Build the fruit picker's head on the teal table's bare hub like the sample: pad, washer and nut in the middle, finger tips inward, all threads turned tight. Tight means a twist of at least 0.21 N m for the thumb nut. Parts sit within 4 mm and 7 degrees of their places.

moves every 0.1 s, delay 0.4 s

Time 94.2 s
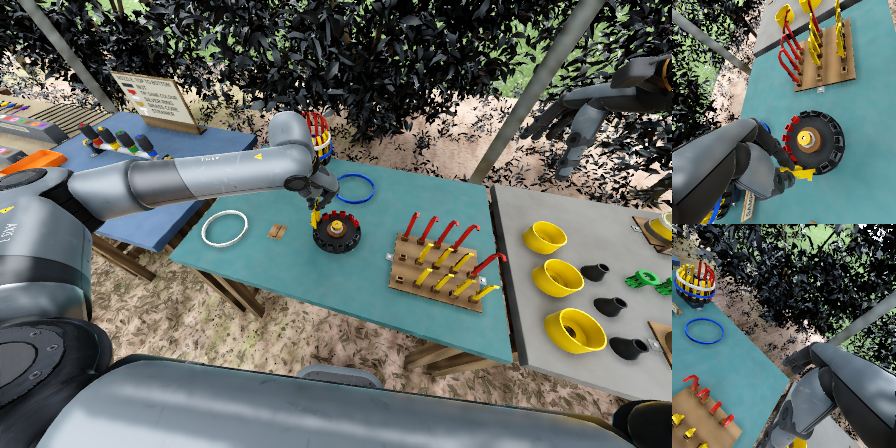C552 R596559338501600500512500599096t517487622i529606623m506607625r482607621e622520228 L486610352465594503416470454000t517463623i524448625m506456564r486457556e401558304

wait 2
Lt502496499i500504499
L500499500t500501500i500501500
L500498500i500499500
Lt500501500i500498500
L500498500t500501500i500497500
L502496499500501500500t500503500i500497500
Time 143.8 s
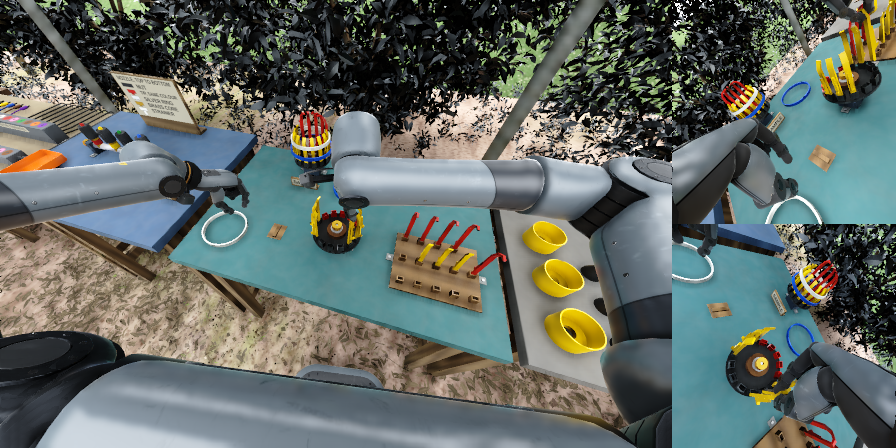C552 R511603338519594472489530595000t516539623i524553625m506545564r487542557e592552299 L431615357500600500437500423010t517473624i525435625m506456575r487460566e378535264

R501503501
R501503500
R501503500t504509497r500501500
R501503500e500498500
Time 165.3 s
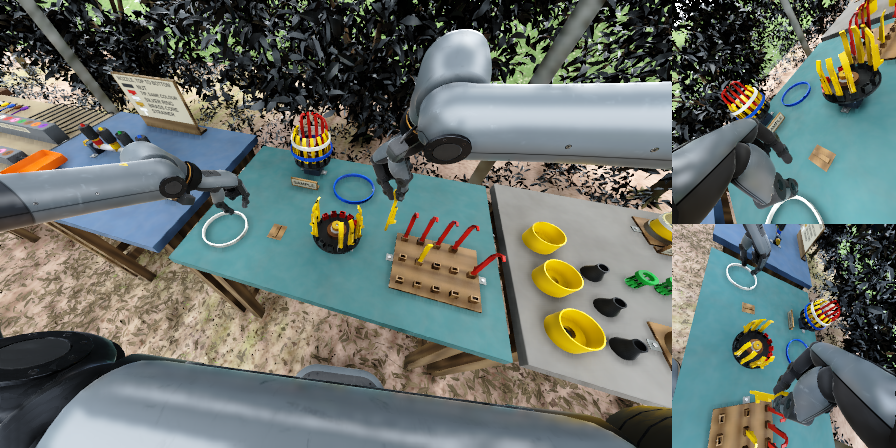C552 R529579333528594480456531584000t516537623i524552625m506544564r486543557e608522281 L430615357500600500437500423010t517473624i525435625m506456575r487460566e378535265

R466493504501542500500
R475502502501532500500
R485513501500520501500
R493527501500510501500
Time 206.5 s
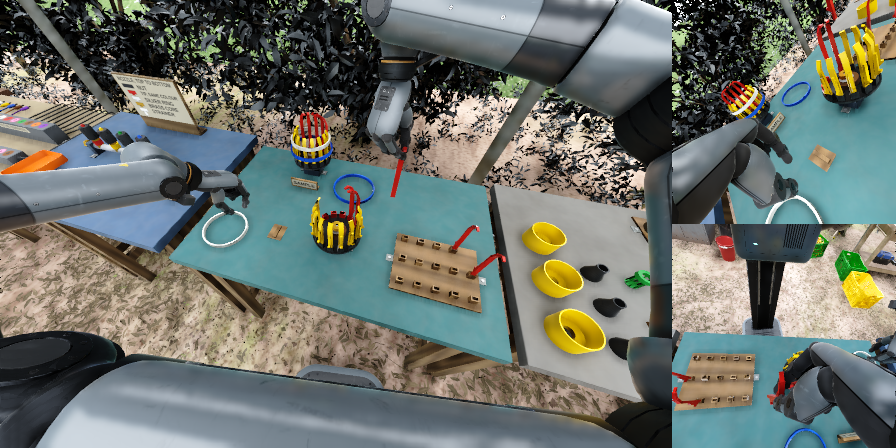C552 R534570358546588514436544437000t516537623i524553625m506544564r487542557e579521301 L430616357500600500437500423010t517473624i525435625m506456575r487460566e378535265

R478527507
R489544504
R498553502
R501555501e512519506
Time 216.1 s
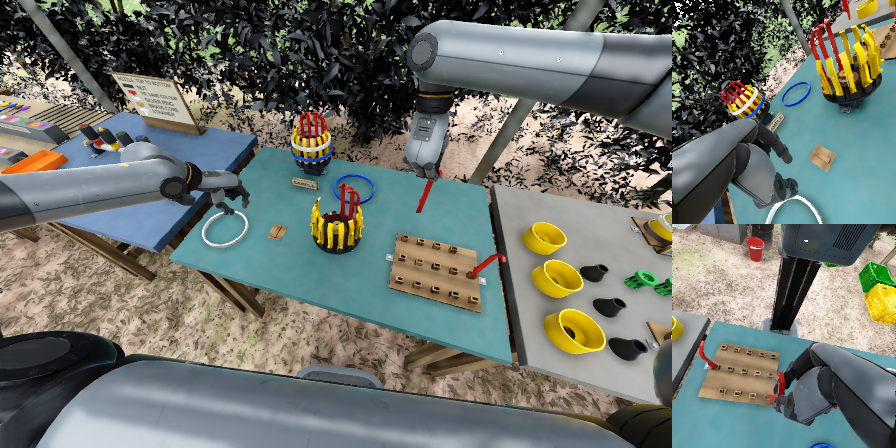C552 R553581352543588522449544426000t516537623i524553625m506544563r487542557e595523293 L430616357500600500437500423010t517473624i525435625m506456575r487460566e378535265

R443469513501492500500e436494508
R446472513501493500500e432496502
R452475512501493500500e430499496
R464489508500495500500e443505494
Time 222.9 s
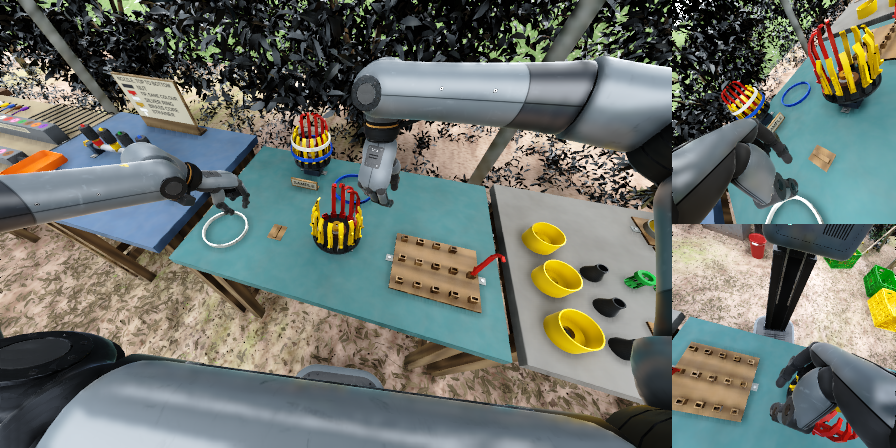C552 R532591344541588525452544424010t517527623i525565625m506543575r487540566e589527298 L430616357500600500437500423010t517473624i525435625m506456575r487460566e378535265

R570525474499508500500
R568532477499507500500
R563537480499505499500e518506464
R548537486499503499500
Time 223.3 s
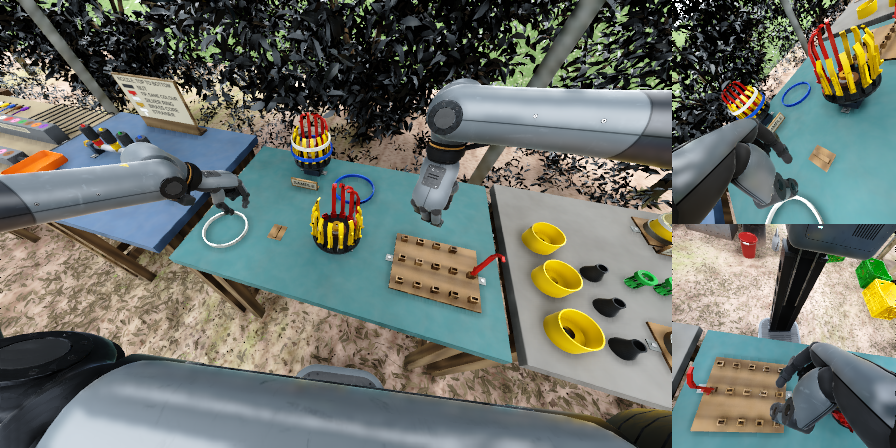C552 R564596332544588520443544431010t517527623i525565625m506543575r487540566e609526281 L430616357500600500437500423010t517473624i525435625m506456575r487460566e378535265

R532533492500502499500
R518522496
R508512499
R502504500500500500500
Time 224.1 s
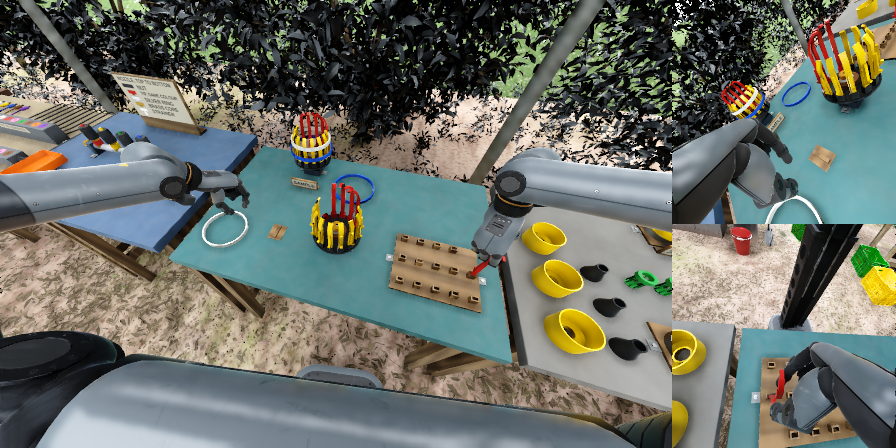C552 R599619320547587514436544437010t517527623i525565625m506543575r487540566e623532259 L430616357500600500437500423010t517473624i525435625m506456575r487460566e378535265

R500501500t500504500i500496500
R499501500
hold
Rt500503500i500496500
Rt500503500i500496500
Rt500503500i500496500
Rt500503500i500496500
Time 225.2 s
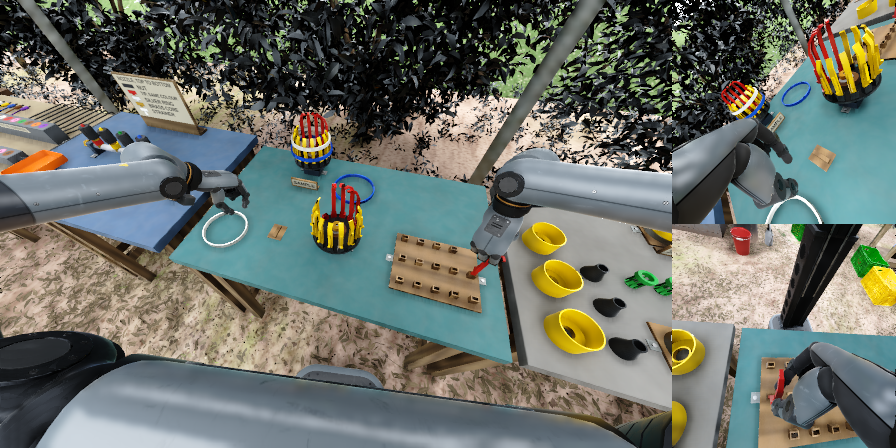C552 R599619320546587514436544437001t517533623i524558625m506543575r487540566e623532259 L431616357500600500437500423010t517473624i525435625m506456575r487460566e378535265

R501492500t501505498i500495497m500500499r500500499
R500478500t501508497i499492496m500500497r500500497
R498464501500499500500
R492451503500498500500m500500497r500500497
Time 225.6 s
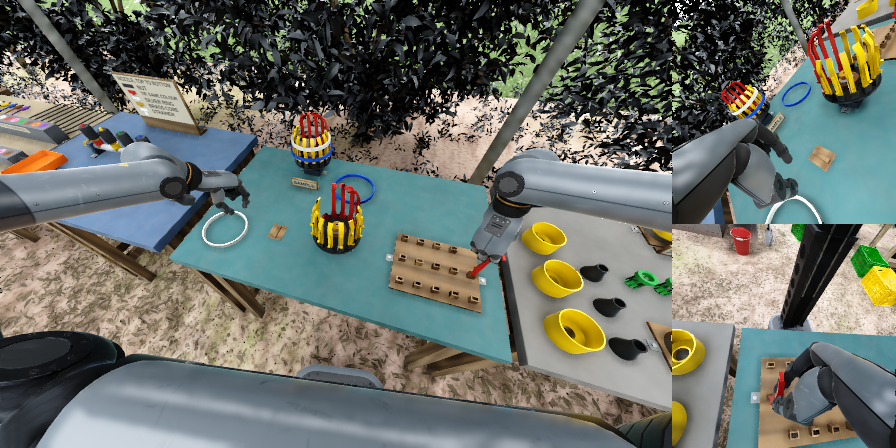C552 R599619320546587514436544437000t517536624i524554625m506543575r487540566e623532259 L431616357500600500437500423010t517473624i525435625m506456575r487460566e378535265

R484443506500496500500m500500497r500500497
R470439512500493500500m500500497r500500497e491483513
R457441517499490499500m500500497r500500497e485481526
R446450521499487499500
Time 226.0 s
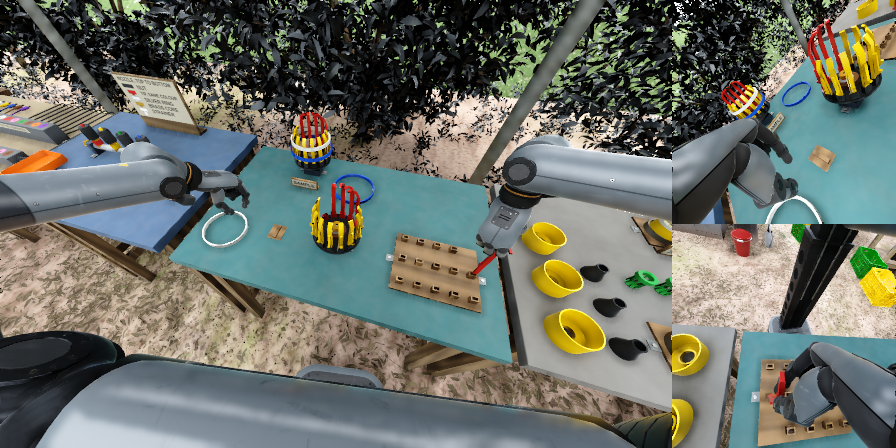C552 R599613320546588514436544437000t517537623i524553624m506544573r487540565e623530257 L430616357500600500437500423010t517473624i525435625m506456575r487460566e377535264

R441464522499486500500m500500497r500501497
R439474523500485500500
R441480523500485500500e465491543
R441482523500486500500t502507498m500501498r500501499e461491540
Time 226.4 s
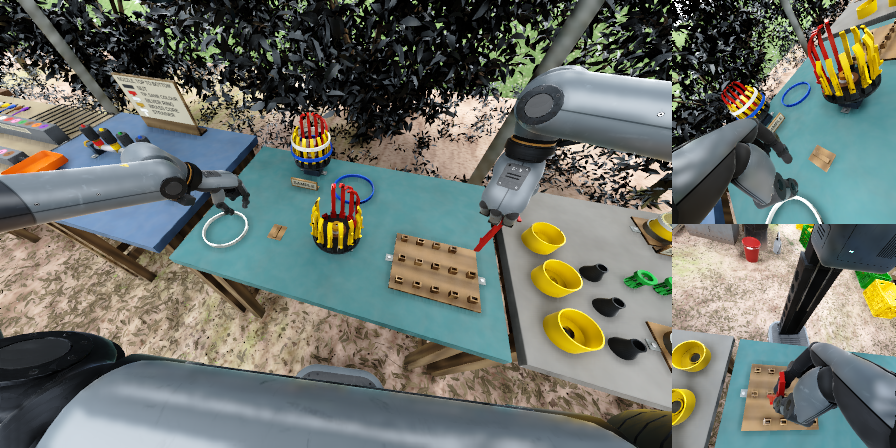C552 R586586326544588519443544431000t516537623i524553624m506544569r487540561e620523262 L430616357500600500437500423010t517473624i525435625m506456575r487460566e377535265

R440481523501486500500e456492538
R440481522501485500500e453494534
R440481522501485500500m500501499r500501499e449494530
R440481523500485500500e443487523
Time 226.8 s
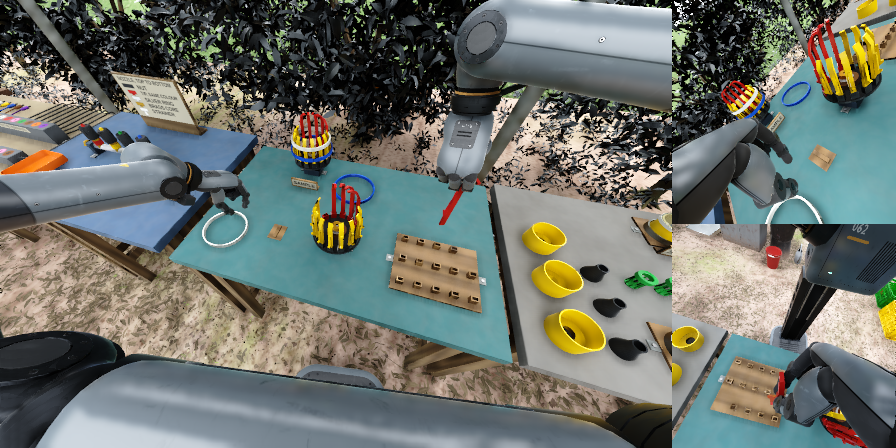C552 R561573335540588528459544420000t516537623i524553624m506544566r487541558e607519280 L430616357500600500437500423010t517473624i525435625m506456575r487460566e378535265

R441482523500485500500e439486517
R441482522501485501500e435486510
R441482522501486501500e431492506
R446482521501487500500e432500503
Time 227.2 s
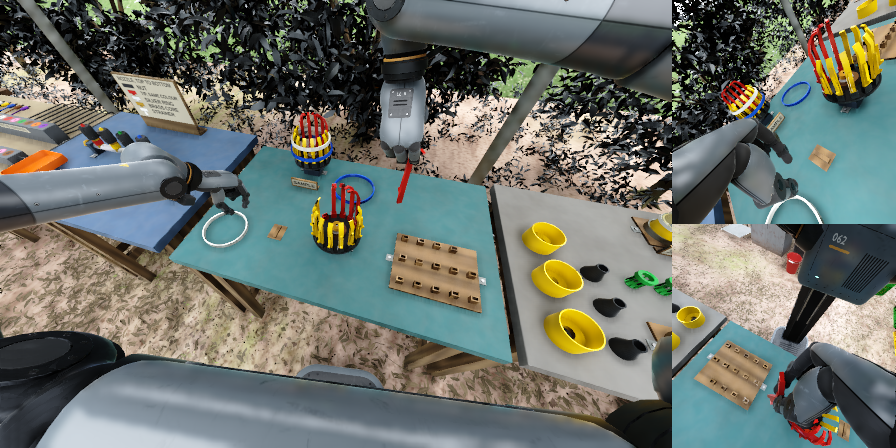C552 R535564346533587536478544413000t516537623i524553624m506545564r487542557e587516295 L431616357500600500437500423010t517473624i525435625m506456575r487460566e378535265

R454488519501488500500e437507500
R468504514501491500500
R481521508501495500500
R493538505501498501500
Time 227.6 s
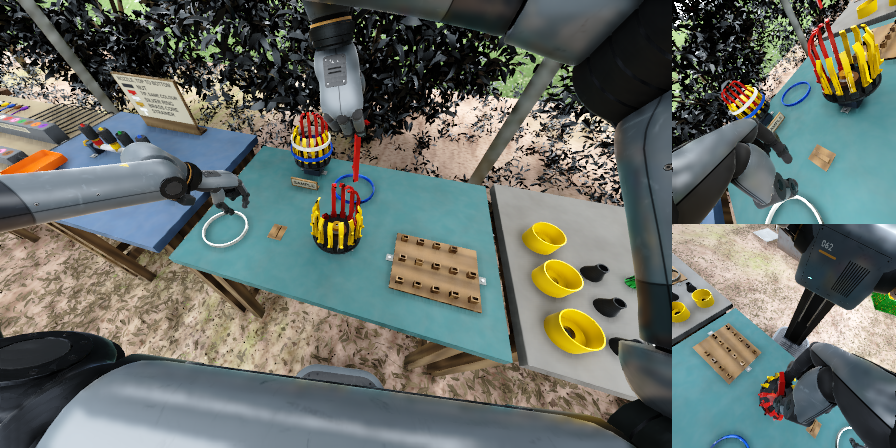C552 R509556356524588541496543410000t516537623i524553624m506545564r486543556e558511300 L431616357500600500437500423010t517473624i525435625m506456575r487460566e378535265

R500550502501499501500e511516509
R502556501e513517509
R501557500e509520509
R500554499e506522508
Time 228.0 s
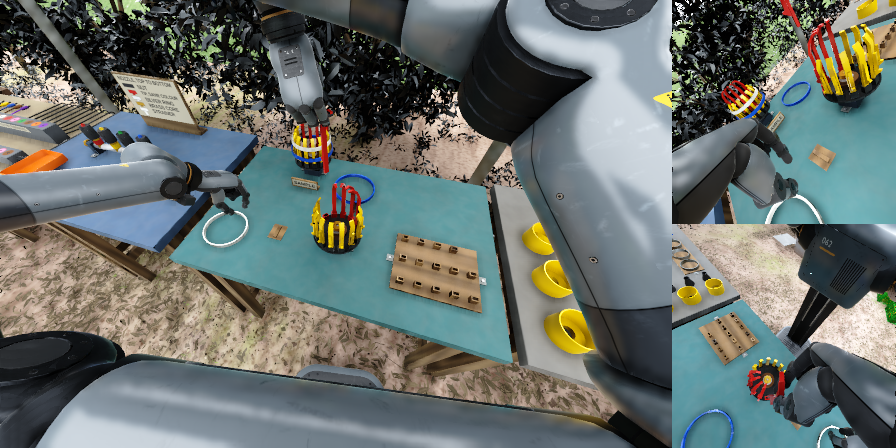C552 R493558362519588544508543410000t516537623i524553624m506545564r486543556e539516301 L431616357500600500437500423010t517473624i525435625m506456575r487460566e378535265

R500548499e503520506
R500533500
R500519499
hold
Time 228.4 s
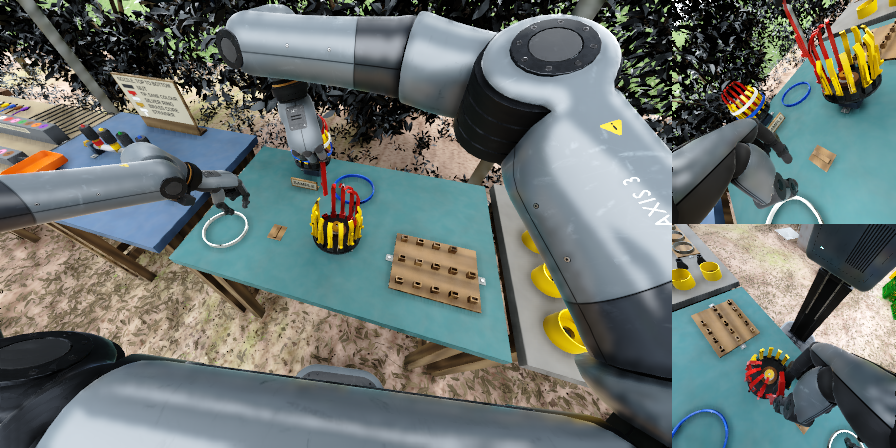C552 R493578362518588545509544411000t516537623i524553624m506545564r486543556e542524305 L430616357500600500437500423010t517473624i525435625m506456575r487460566e377535265

hold
R500499500
hold
hold
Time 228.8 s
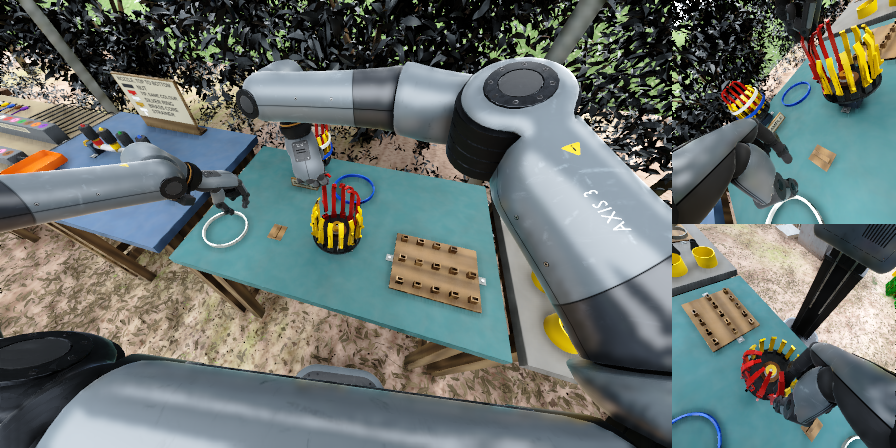C552 R493596362518588545509544411000t516537623i524553624m506545564r486543556e543530306 L431616357500600500437500423010t517473624i525435625m506456575r487460566e378535265

R500500500t503508498
R500502500500500501500
R500503500500501501500
R500503500500501501500
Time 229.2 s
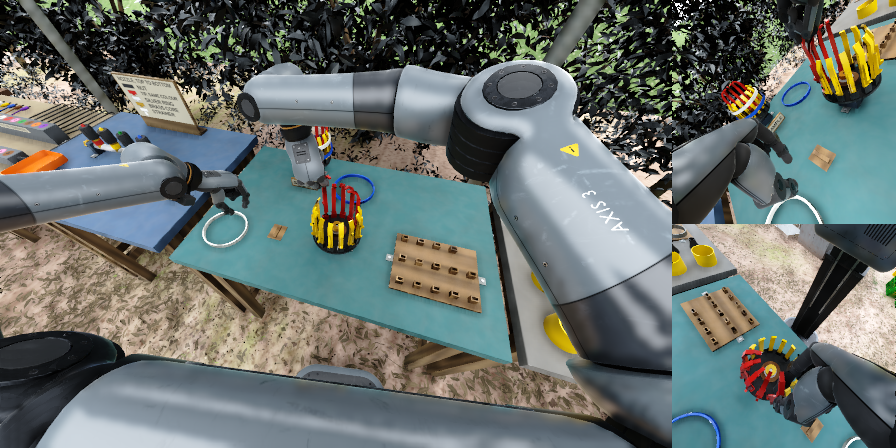C552 R493597362518587545509544411000t516537623i524553624m506545564r486543556e543531307 L431616357500600500437500423010t517473624i525435625m506456575r487460566e378535265

R499503500
R499503500
R500503500
R500503499
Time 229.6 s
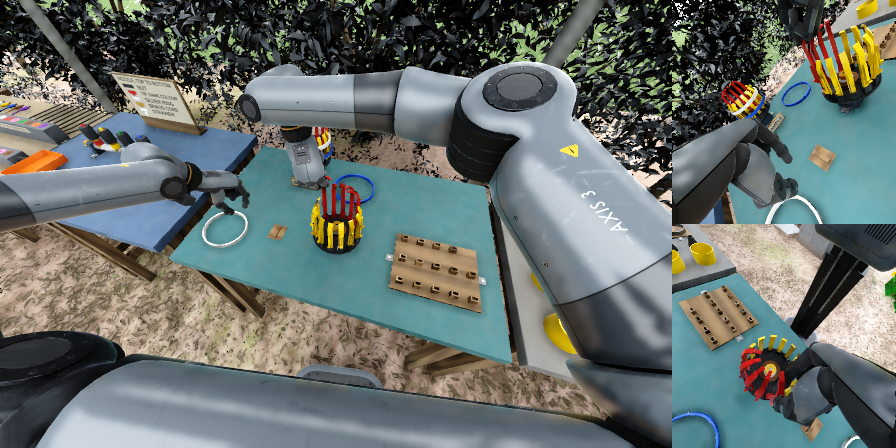C552 R493597362518588545508544411000t517537623i524553624m506545564r486543556e543531307 L431616357500600500437500423010t517473624i525435625m506456575r487460566e378535265

R500503499
R500503500
R500504500
R500505500
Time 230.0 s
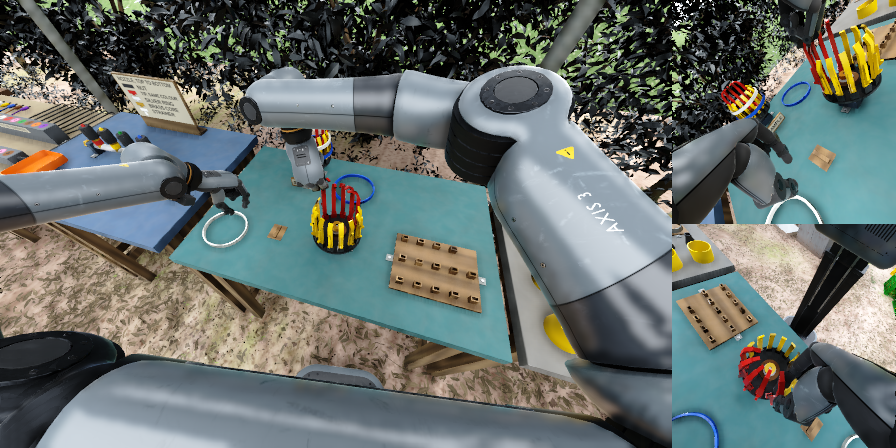C552 R492599362517588545507544411000t517537623i524553624m506545564r486543556e543532307 L431616357500600500437500423010t517473624i525435625m506456575r487460566e378535265

R500505500
R500505500
R500504499
R500504499
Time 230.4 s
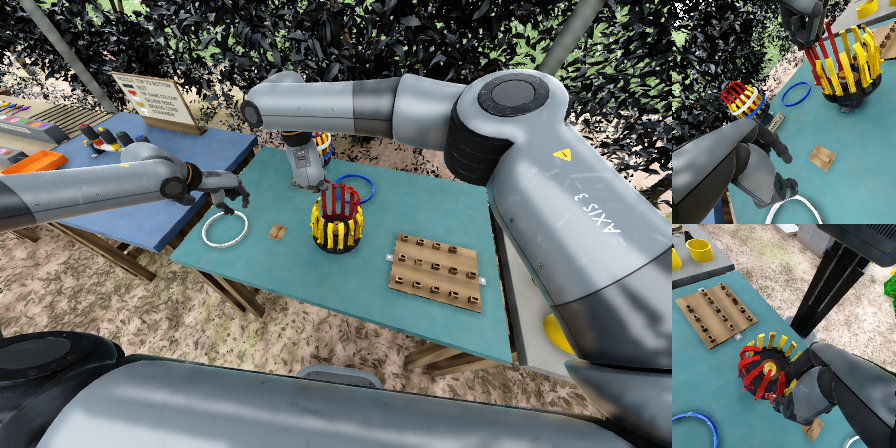C552 R492600362517588545507544411000t517537623i524553624m506545564r486543556e543533307 L431616357500600500437500423010t517473624i525435625m506456575r487460566e378535265

R500505500
R500505500
R501504500
hold
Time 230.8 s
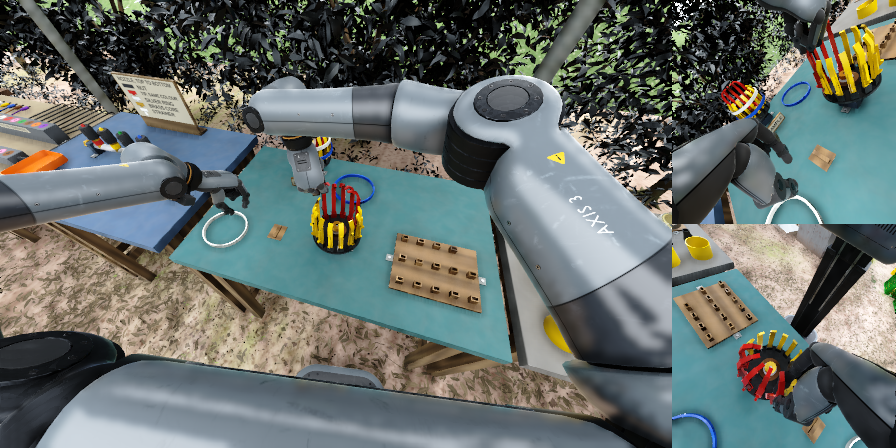C552 R492603362517588545507544411000t517537623i524553624m506545564r486543556e543534307 L431616357500600500437500423010t517473624i525435625m506456575r487460566e378535265

R500501500
R500500500
hold
hold
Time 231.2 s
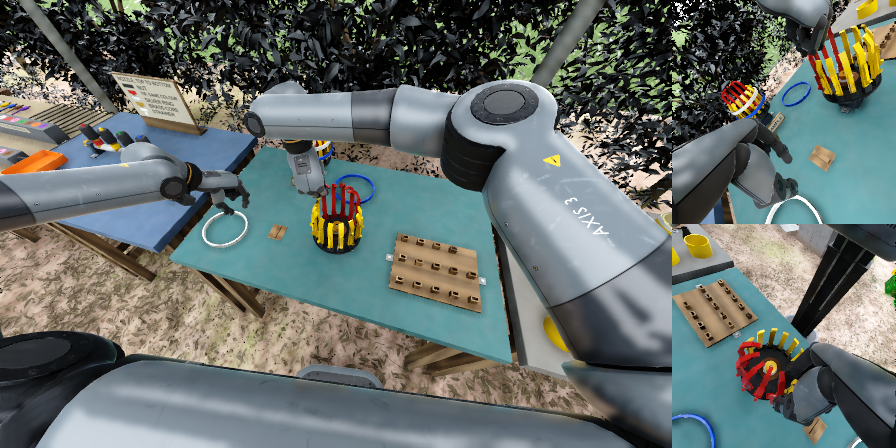C552 R492604362517588545507544411000t517537623i524553624m506545564r486543556e543535307 L431616357500600500437500423010t517473624i525435625m506456575r487460566e378535265

R500500500
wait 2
Rt501504499i500496499 Lt500498500i500503500
R499499500t500499500i500499500 Lt500494499i499506498m500500498r500500499
Ri500501500 Lt500498500i500502500m500499500r500500501
R500499499t500498500i500502500 Li500499500
R500498499t500498500i500502500 Lm500500501r500500501
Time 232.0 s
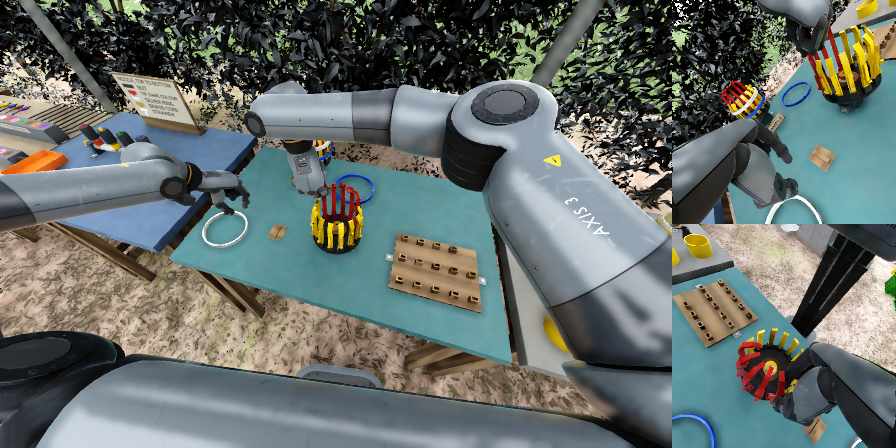C552 R492604362517588545507544411000t517537623i524553624m506545564r486543556e543535307 L431616357500600500437500423010t517473624i525435625m506456575r487460566e378535265

R499496498t500497500i500503500
R495485494500502501500t500493500i501509500m500499504r500499504
R490472488501505501500t500495500m500498507r500499505
R488462483503514502500t500496500m500498507r500499505
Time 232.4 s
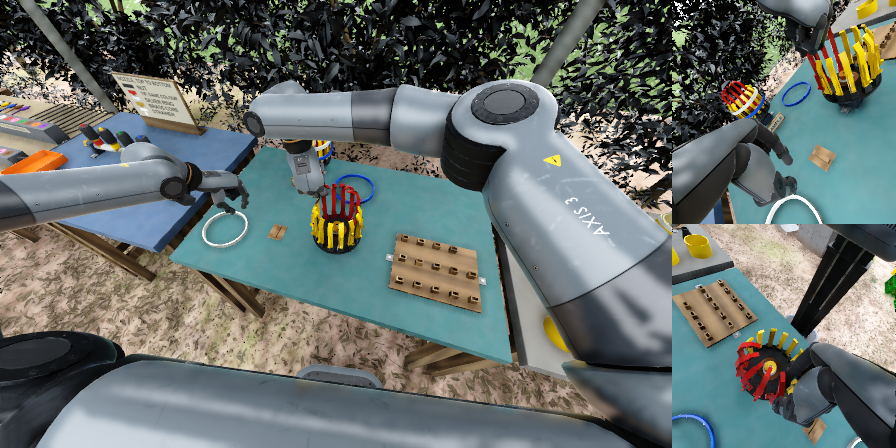C552 R492604362517588545507544411000t517535623i524555625m506545564r486543556e543535307 L431616357500600500437500423006t517469623i525438625m506456574r487460567e378535265

R489457479505525503500i500503500m500500506r500499505e508472495
R493458479507535503500m500500504r500499505e513468492
R498466482509543503500m500500503r500499504e516470492
R506482488511547502500m500500502e518474492
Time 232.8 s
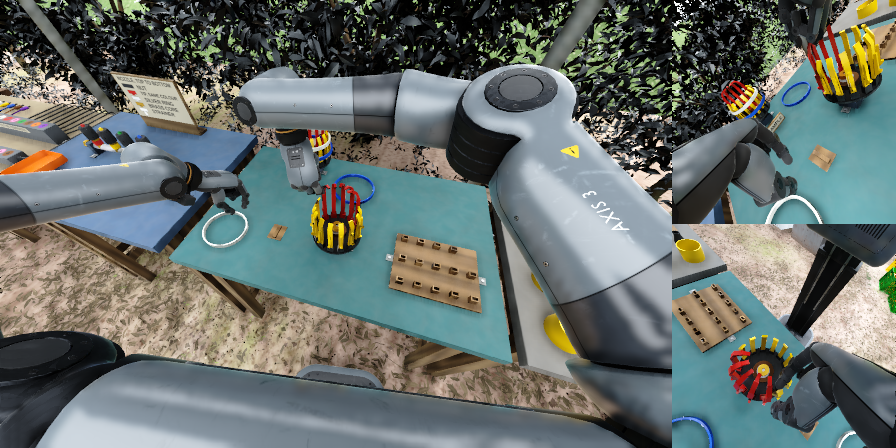C552 R490598359518588545504545411007t517529623i525562625m506544567r487542559e544531307 L430616357500600500437500423007t517470624i525437625m506456575r487460567e378535264

R512496494511548500500r500500501e516480493
R515504497511549497500e511484493 L502500501
R516505499510549495500e504485493 L505500504
R516506500509548494500e498486493 L515500511499498499500
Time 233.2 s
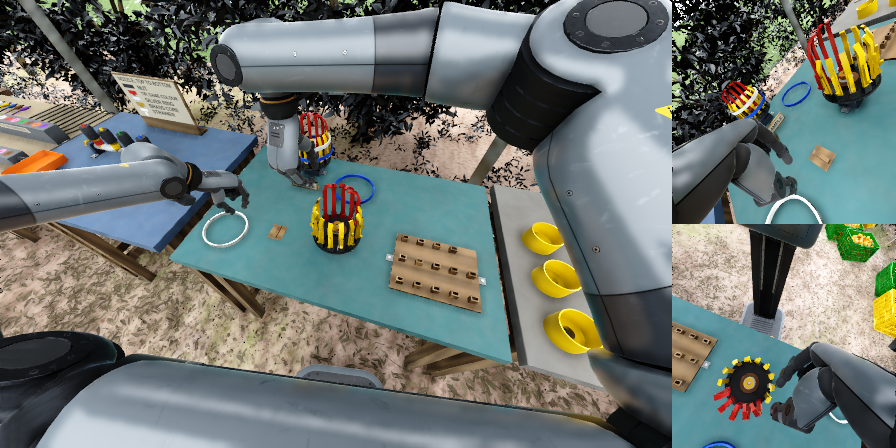C552 R487580350539583540454554430010t517528623i525565625m506543574r487540566e549519304 L431616357500600500437500423007t517470624i525437625m506456575r487460567e378535265

R516506501508549492500e494490494 L527500519498497498500
R517506501506548490500e489494496 L541499529498496498500
R519507502504548489500e487498498 L552500537498495498500
R519507502502549488500e487502500 L558500540497494497500
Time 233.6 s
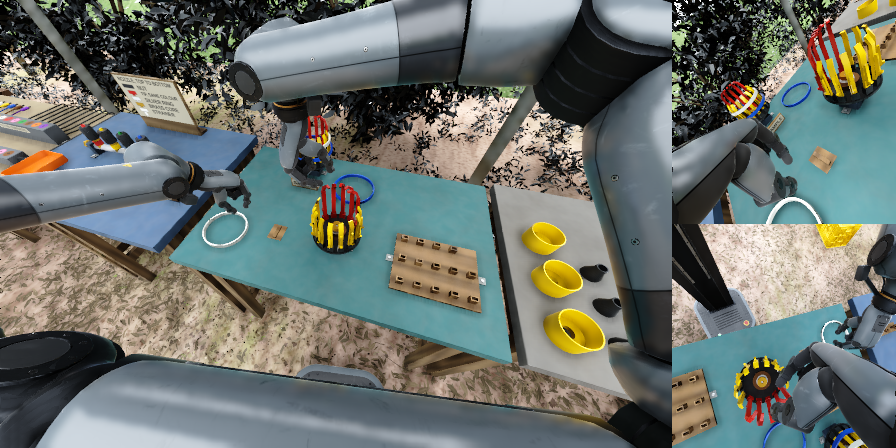C552 R494580348564576514426565485010t517528623i525565625m506544575r487540566e553511301 L432616358500600499437500422007t517470624i525437625m506456575r487460567e378536266

R520506502500548488500e489507503 L559500541497493497500
R521506501498548488500e493511505 L560499541498493497500
R522506500496548489500e498513506 L560501540498494497500
R523506500494548490500e504514507 L560508541498494497500
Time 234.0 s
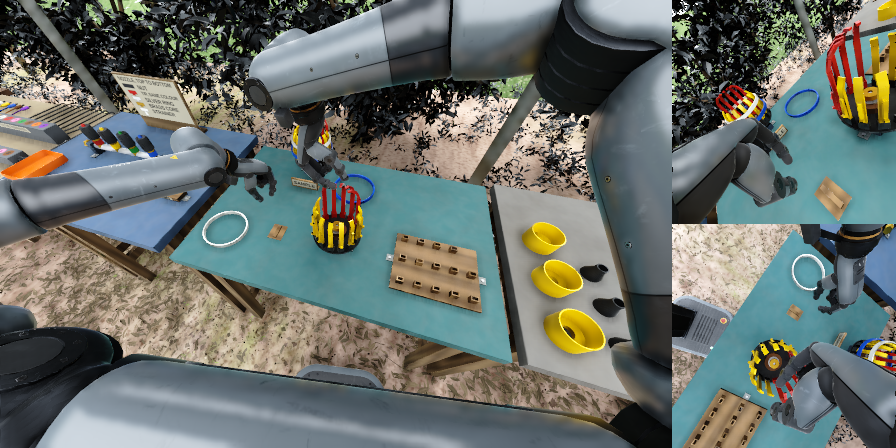C552 R502583347569566470446575539010t517528623i525565625m506544575r487540566e550508299 L451616371504600496442499419007t517470624i525437625m506456575r487460567e382550279

R524507499492548492500e511514508 L559521541498494497500
R524507499490548494500e520513507 L554538537499494497500
R524507498489548495500e534514506 L546551531499495497500
R524506496489547497500e550514503 L531555521500496498500
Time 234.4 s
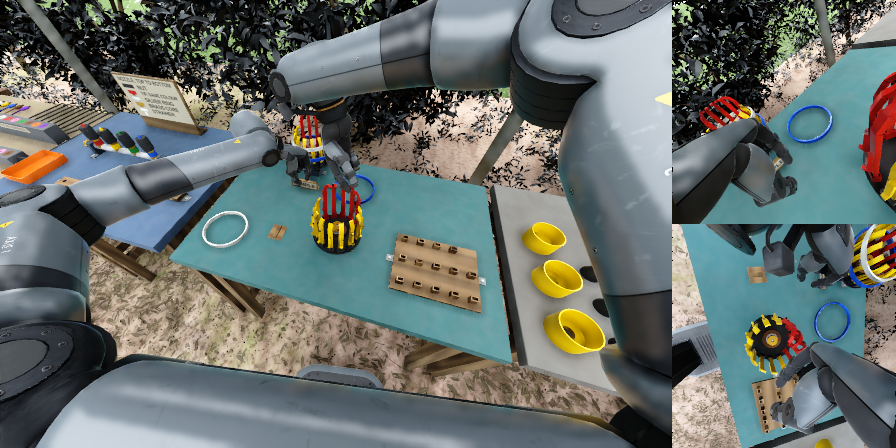C552 R510585345540553425496583556010t517528623i525565625m506544575r487540566e547512301 L476617388509599491450497413007t517470624i525437625m506456575r487460567e399563300

R525506494488548500500e565515497 L518552512
R524506492488548502500e576518487 L507539505
R523507491489548504500e582523477 L501523501
R523507490490548506500e583527464 L498509500
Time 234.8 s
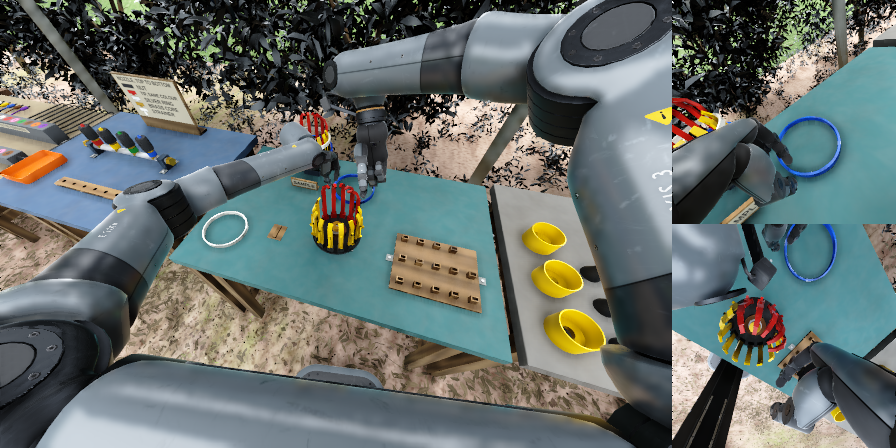C552 R518588344482538409537588530010t517528623i525565625m506544575r487540566e556518304 L498634403514598488456495410007t517470624i525437625m506456575r487460567e425572313

R522506490491549508500e580530450
R520505489493548509500e570524439 L499500500
R519505489495547510500
R511505491497541509500
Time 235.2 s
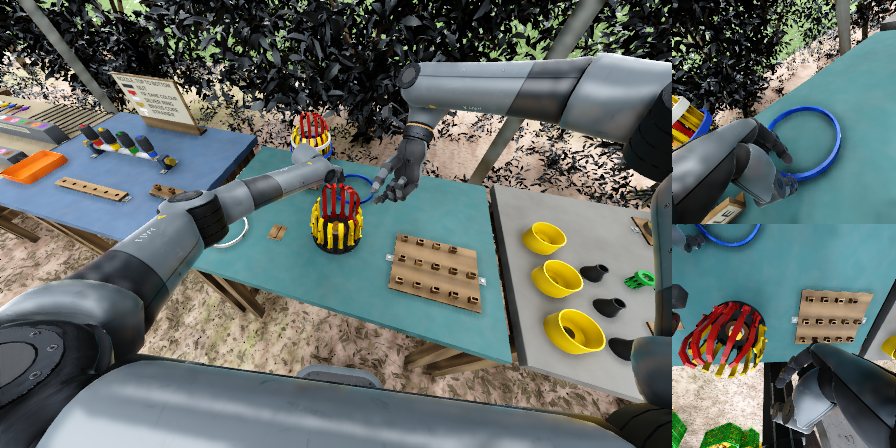C552 R526590342424522439538591485010t517528623i525565625m506544575r487540566e586526299 L501648405515598489458496410007t517470624i525437625m506456575r487460567e438578313

R501504495499533508500e523501457
R490503500500521505500e511503478
R484502504500510503500
R488500504500504501500
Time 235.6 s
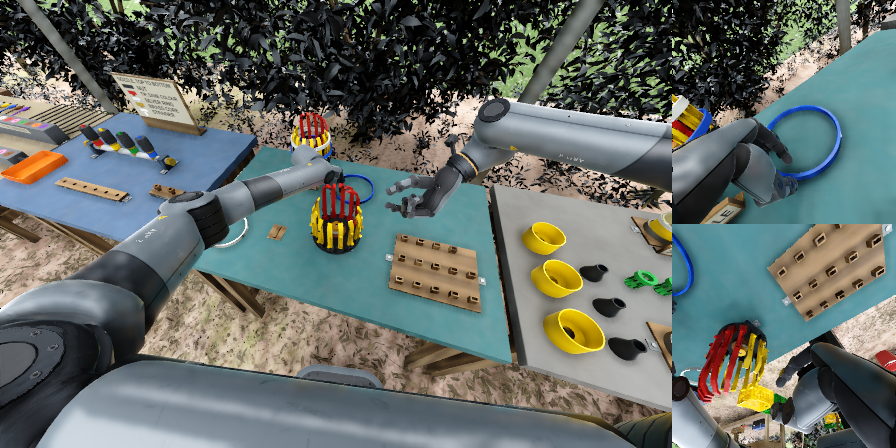C552 R534592340400506502505592460010t517528623i525565625m506544575r487540566e616535275 L500648405515598489458497409007t517470624i525437625m506456575r487460567e438579314

hold
R499500499
R500500499
hold
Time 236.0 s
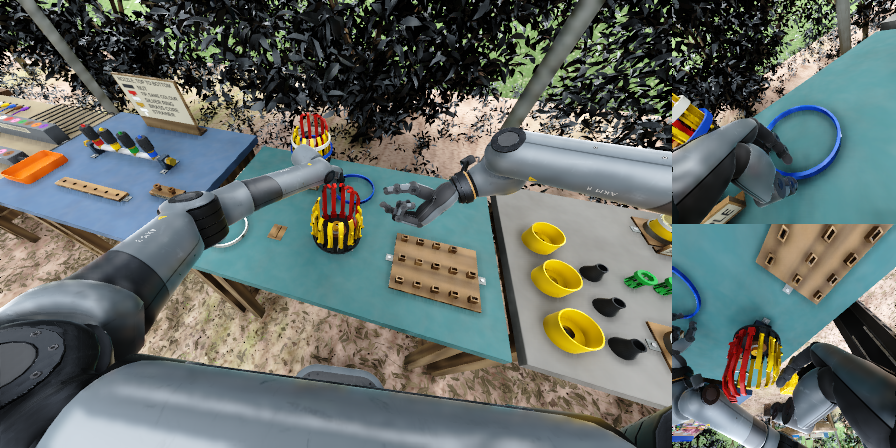C552 R531593341404499529488591461010t517528623i525565625m506544575r487540566e622535265 L500648405515598490458497409007t517470624i525437625m506456575r487460567e438579314

hold
L499501500
L499502500
L499503501
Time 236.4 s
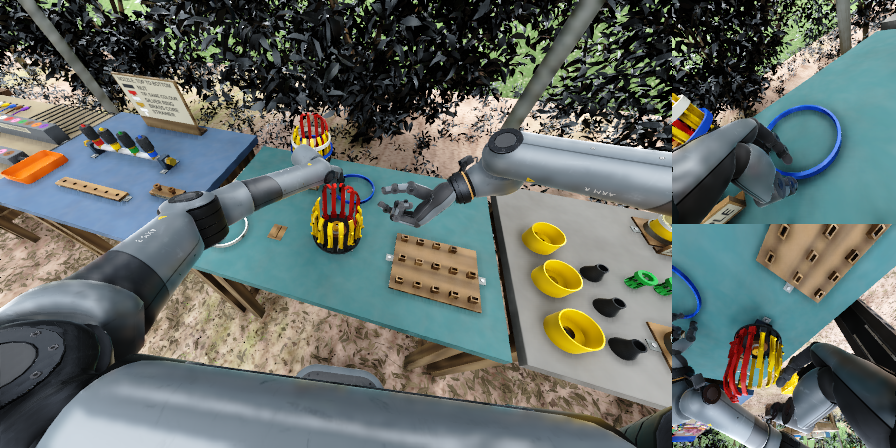C552 R530593341404500529488591461010t517528623i525565625m506544575r487540566e621535265 L500648405515598490458497409007t517470624i525437625m506456575r487460567e438579314

L499504501
L500504500
L500505499
L500506499
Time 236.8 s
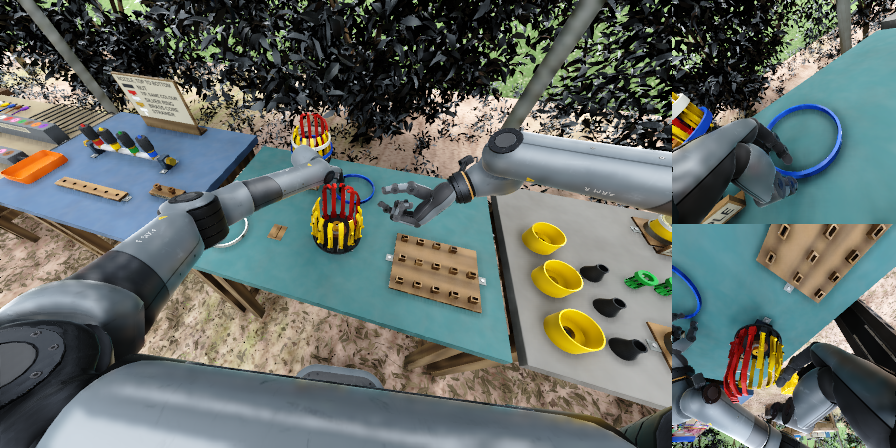C552 R530593341404500529488591461010t517528623i525565625m506544575r487540566e622535265 L500649405515598489458497409007t517470624i525437625m506456575r487460567e438579313

L500506500
L500505500
L500505500
L500505500
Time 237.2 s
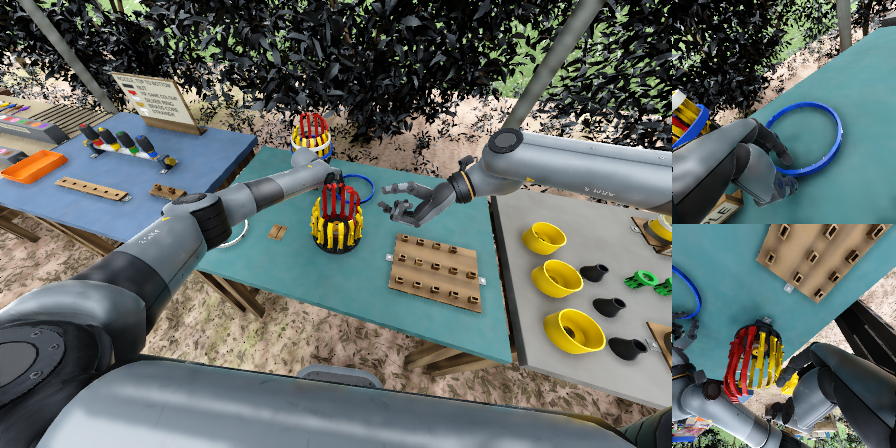C552 R530593341404500529488591461010t517528623i525565625m506544575r487540566e622535265 L500651406515598489458497409007t517470624i525437625m506456575r487460567e439579313

L500500500
hold
hold
hold
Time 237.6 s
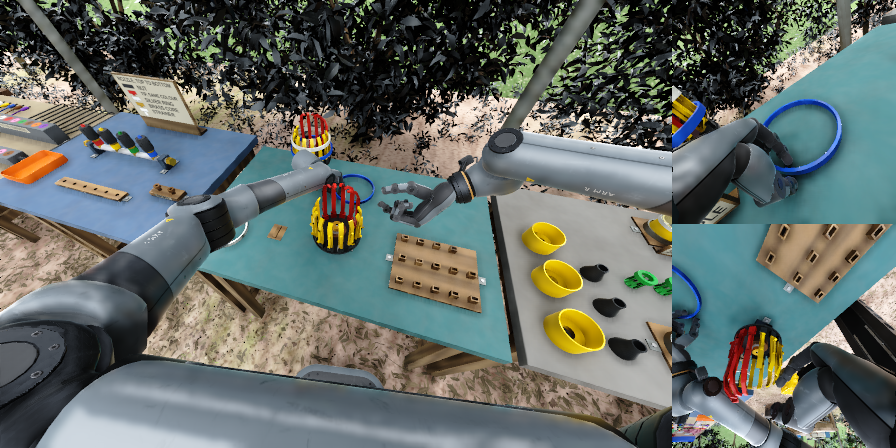C552 R530593341404500529488591461010t517528623i525565625m506544575r487540566e621535265 L500652406515598490458497409007t517471624i525437625m506456575r487460567e440580313

hold
hold
Rt500495500i500504500 Lt500496500i500502500
Rt500490500i501509500 Lt500495500i500504500
